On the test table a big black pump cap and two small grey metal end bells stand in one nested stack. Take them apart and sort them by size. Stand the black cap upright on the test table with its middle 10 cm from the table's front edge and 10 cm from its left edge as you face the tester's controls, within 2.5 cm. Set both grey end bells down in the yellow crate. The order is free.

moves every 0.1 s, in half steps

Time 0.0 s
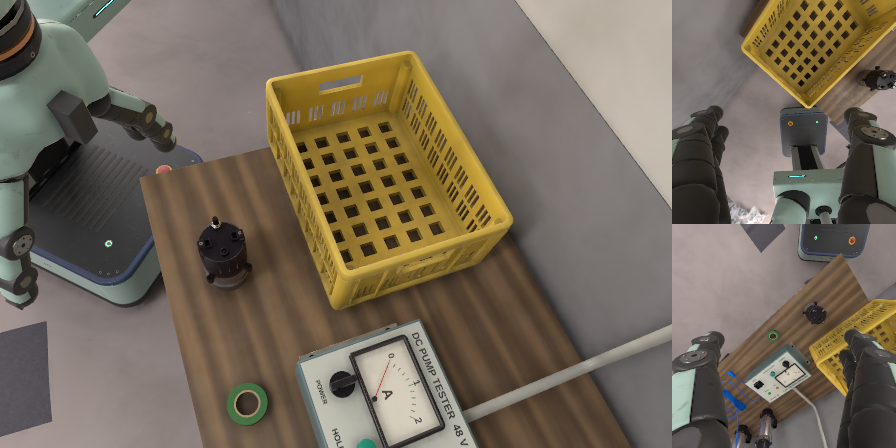C562 R456603308500600500541500591152t500408677i515590678m485590678e374542342 L513607423500600500459500409152t500592677i515409678m485409678e445542480

hold
R503510505t500504500i500497500m500497500
R508526512t500507500i500493500m500493500
R513548523t500510500i500490500m500490500
R518568531t500510500i500490500m500490500
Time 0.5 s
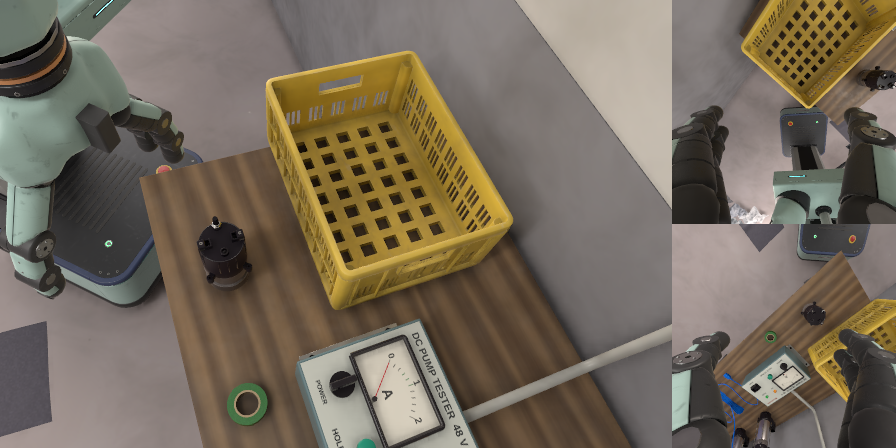C562 R458610312500600500541500591141t500417677i515581679m485581679e374543342 L513607423500600500459500409152t500592677i515409678m485409678e445542480

R523582540t500509500i500490500m500490500
R526588543t500507499i500490499m500490499
R526590543t500506499i500490499m500490499
R526590543t500506500i500490500m500490500
R526590543t500507500i500490500m500490500
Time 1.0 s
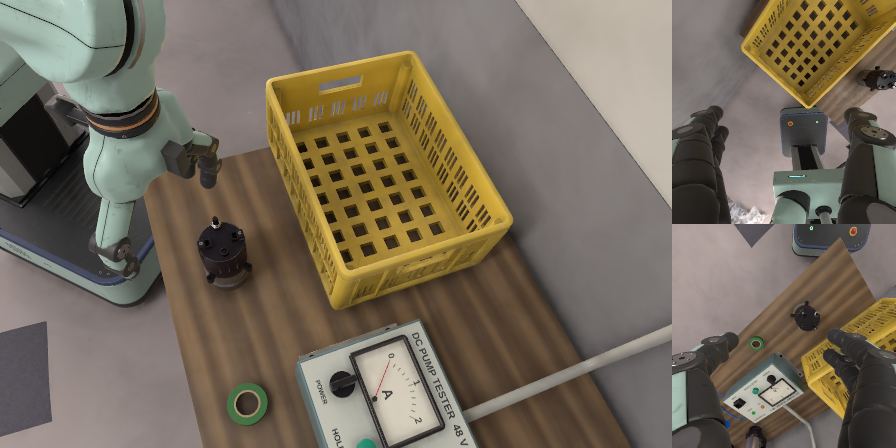C562 R465635323499600500541500591114t500429677i515565678m485565678e379546340 L513607423500600500459500409152t500592677i515409678m485409678e445542480

R526592543t500508500i500495500m500495500
R525590541t500508500i500495500m500495500
R523590540t500508500i500495500m500495500
R521584536t500499500i500497500m500497500
R518572531t500510501i500488500m500488500
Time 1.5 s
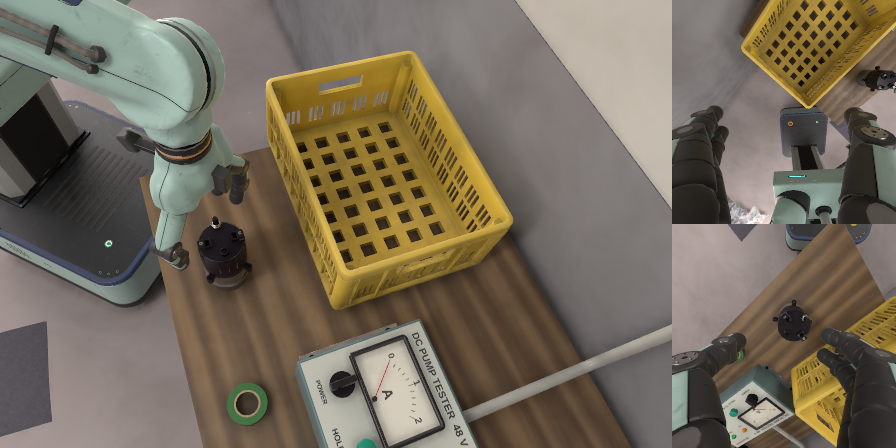C562 R471659334499600500541500591098t500437677i515558678m485558678e390552339 L513608423500600500459500409152t500592677i515409678m485409678e445542480

R514556525t500499500i500499500m500499500
R511544517t500503500
R507528510t500500499
R503514505
hold
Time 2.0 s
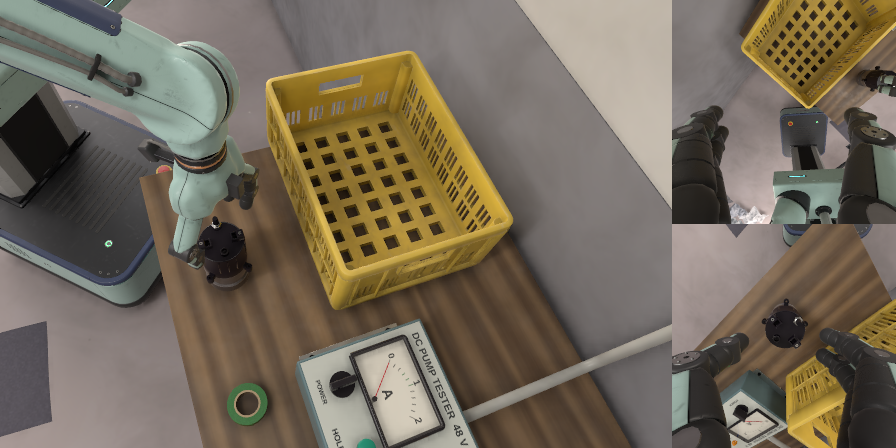C562 R474667337500600500541500591092t500442676i515556678m485556678e395556339 L513607423500600500459500409152t500592677i515409678m485409678e445542480

hold
R500502500
R500520500
R500542500
R500564500
R501574502
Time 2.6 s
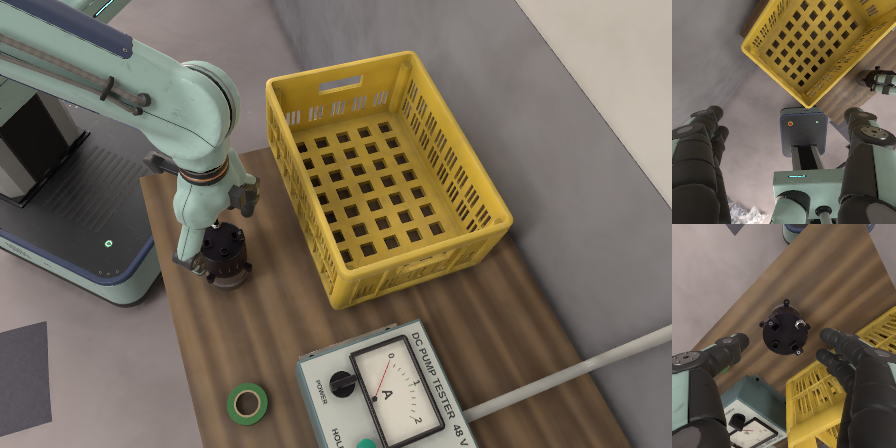C562 R474676337500600500541500591092t500442676i515556678m485556678e398560338 L513607423500600500459500409152t500592677i515409678m485409678e445542480

R501566502
R501548502
R500528500
R500512500
hold
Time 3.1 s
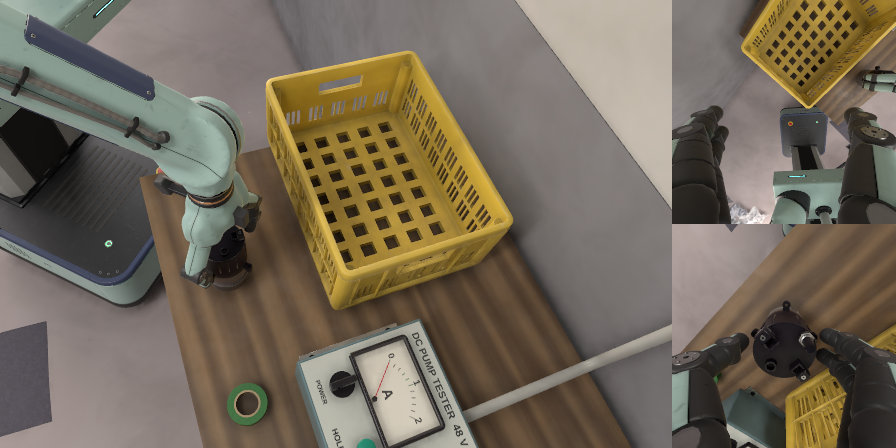C562 R474687337500600500541500591092t500442676i515556678m485556678e402565336 L513607423500600500459500409152t500592677i515409678m485409678e445542480

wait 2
Rt500504500i500496500m500496500
Rt500507500i500493500m500493500
Rt500510500i500490500m500490500
Rt500511500i500489500m500489500
Rt500512500i500489500m500489500
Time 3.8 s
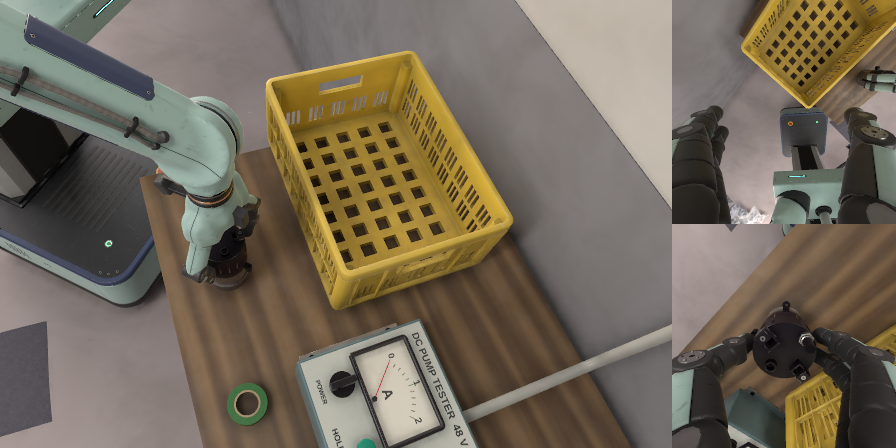C562 R474687337500600500541500591070t500453676i515546678m485545678e402565336 L513607423500600500459500409152t500592677i515409678m485409678e445542480

Rt500502500i500498500m500498500
Rt500511498i500492499m500493499
Rt500523495i500483497m500484497
Rt500531492i500476495m500478495
hold
R500494500t500532491i500472494m500474494
R500486500
R500474500
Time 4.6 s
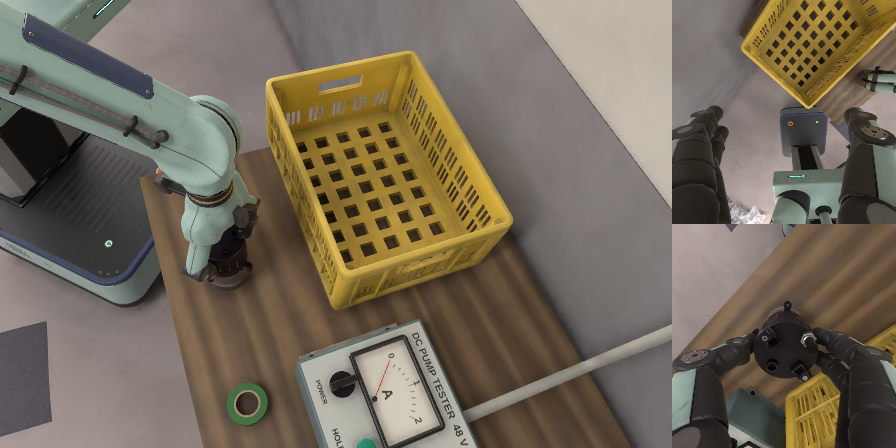C562 R474686337500600500541500591065t500456676i515544678m485543678e402565337 L513608423500600500459500409152t500592677i515409678m485409678e445542480

R500464500e486486500
R494458513e483480504
R482456535
R471468562
R460492586
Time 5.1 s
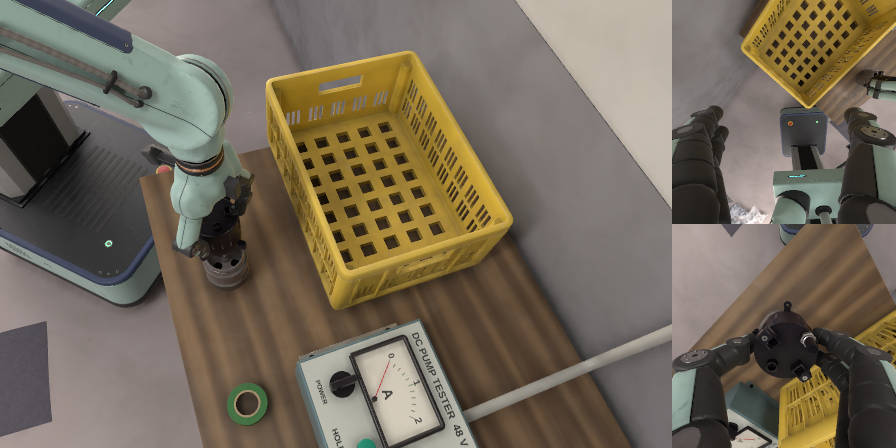C562 R471676344501600500541500591065t500456676i515544678m485543678e397557339 L513607423500600500459500409152t500592677i515409678m485409678e445542480

R454520594
R455540592
R460552581
R468558564
R478556543
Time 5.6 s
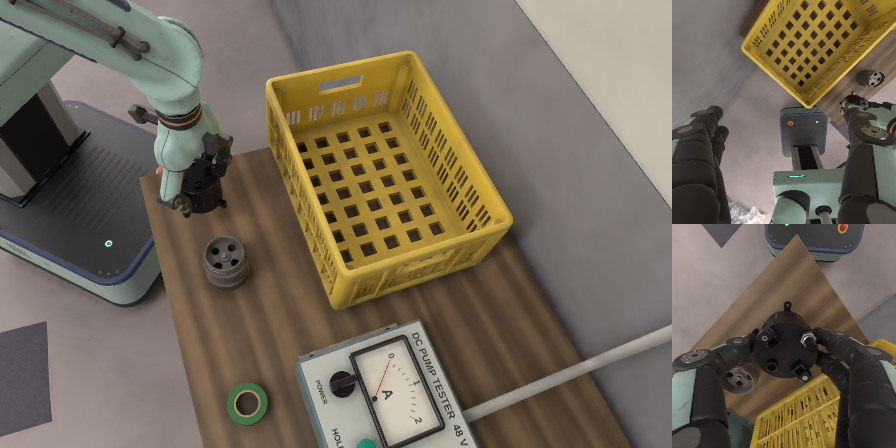C562 R460687367500600500541500591065t500456676i515544678m485543678e400555347 L513607423500600500459500409152t500592677i515409678m485409678e445542480

R488550522
R497534509
R499518503
hold
R500500500
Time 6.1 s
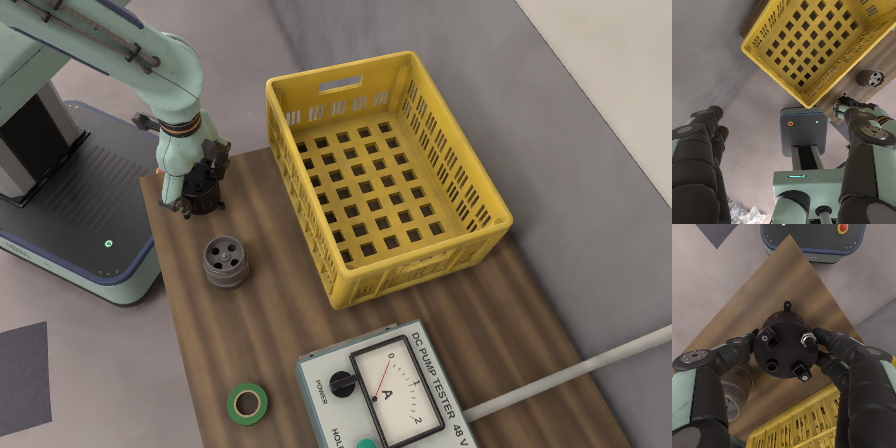C562 R459696370500600500541500591065t500456676i515544678m485543678e405559348 L513607423500600500459500409152t500592677i515409678m485409678e445542480

hold
hold
R500512500
R500526500
R498532501
R500526500
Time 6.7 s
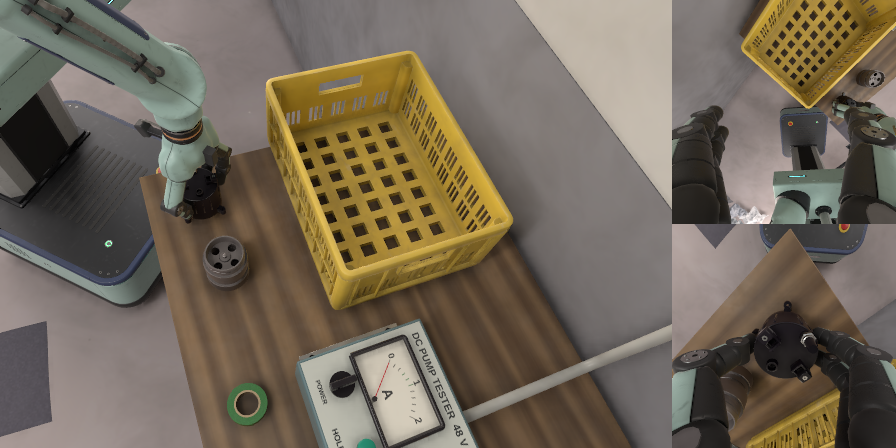C562 R459700370500600500541500591065t500456676i515544678m485543678e408561348 L513608423500600500459500409152t500592677i515409678m485409678e445542480

R499516498
R499506498
hold
hold
R500502500t500517497i500486498m500487498
Rt500499500i500499500m500499500
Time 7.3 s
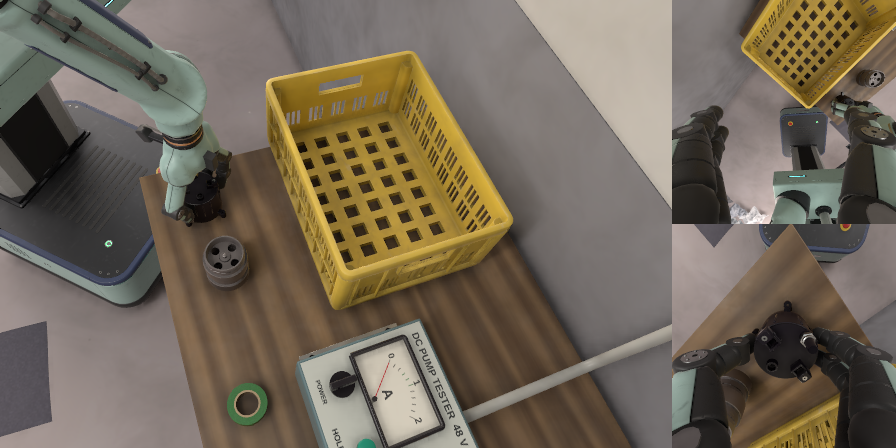C562 R458703370500600500541500591068t500454676i515545678m485544678e409563348 L513607423500600500459500409152t500592677i515409678m485409678e445542480

Ri500501500m500501500
R500500500
Rt500501500i500501500m500501500
R500496500t500499500i500501500m500501500
R500482500t500495500i500505500m500505500
R500462500t500491500i500509500m500509500
R500440500t500489500i500511500m500511500
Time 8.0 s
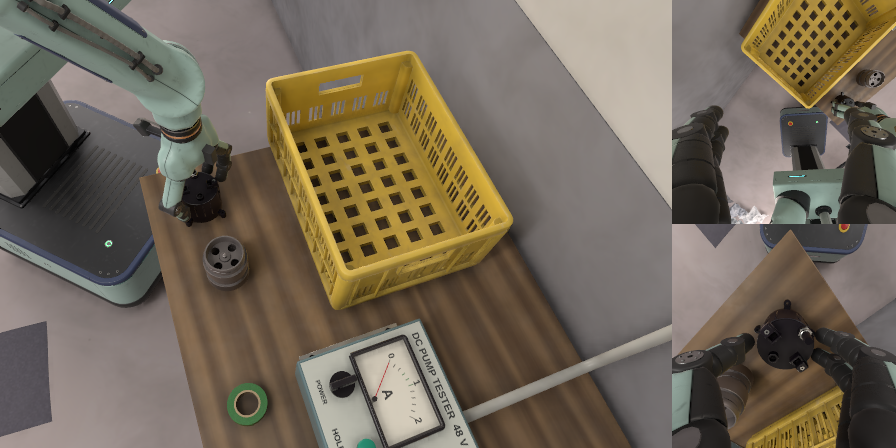C562 R458697370500600500541500591082t500447676i515552678m485551678e407560348 L513608423500600500459500409152t500592677i515409678m485409678e445542480

R501426497i500506500
R506422487499500498500t500496500m500504500
R513430468497500495500t500499500
R520458442495500489500
R527488420492500484500
